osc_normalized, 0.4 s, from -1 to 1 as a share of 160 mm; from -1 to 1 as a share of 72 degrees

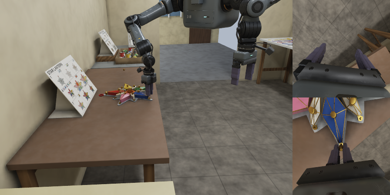R 409 -82 48, 0 0 -100, -96 -29 0, 15. L 300 450 244, 0 0 -100, 100 0 0, 94. Base. Camera 1136 923 545, -53 -75 -39, -81 58 -4

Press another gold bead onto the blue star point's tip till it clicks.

[0.002, 0.003, -0.098, 0.000, 0.000, 0.000, 1.00, 0.000, 0.000, 0.000, 0.000, 0.000, 0.000, -1.00, 0.000, 0.000, 0.000]
